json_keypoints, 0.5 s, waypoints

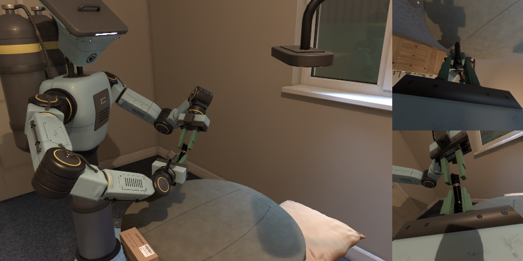R 416 -98 156, 22 97 7, 97 -21 -13, 17. L 428 -61 187, -23 -66 -71, 92 -38 6, 30. Camera 609 -1131 610, -12 94 -32, 99 12 -3
{"right": {"points": [389.9, -214.2, 147.5, 398.4, -93.6, 158.1, 434.6, -101.5, 153.3]}, "left": {"points": [456.0, 18.8, 272.3, 451.5, -70.4, 188.2, 405.1, -51.1, 185.4]}}

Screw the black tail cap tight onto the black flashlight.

{"right": {"points": [390.2, -214.9, 149.0, 407.1, -96.0, 157.8, 426.7, -100.3, 155.2]}, "left": {"points": [456.9, 18.3, 273.2, 449.1, -62.5, 182.3, 408.1, -59.0, 192.5]}}
